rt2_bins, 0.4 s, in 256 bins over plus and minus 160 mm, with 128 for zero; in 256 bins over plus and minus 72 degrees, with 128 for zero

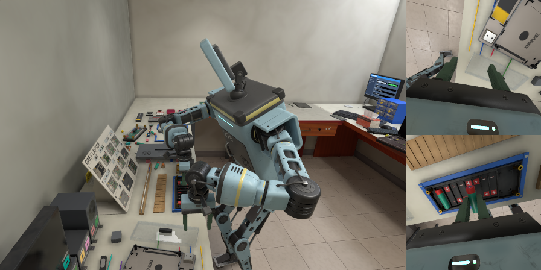R 386 49 869, -1 0 -100, -30 -95 0, 17. L 443 379 906, -1 1 -100, 96 -28 -1, 70. Base. Camera 689 991 1530, -35 -85 -39, -93 37 4

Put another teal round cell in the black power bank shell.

0 128 133 119 128 128 129 220 128 128 128 128 128 128 92 128 128 128
